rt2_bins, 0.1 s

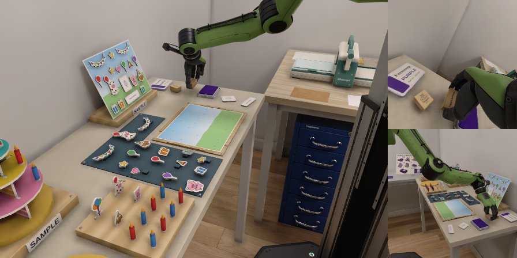R 347 -576 40, 7 -8 -99, -47 -88 3, 47, tips 15 14 124, 24 75 125, 7 75 125, -10 42 56. Base. Camera 479 602 522, -10 -86 -51, -99 12 -1

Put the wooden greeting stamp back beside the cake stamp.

0 129 129 125 130 128 128 169 128 128 128 128 128 128 128 128 128 128 128 128 128 128 128
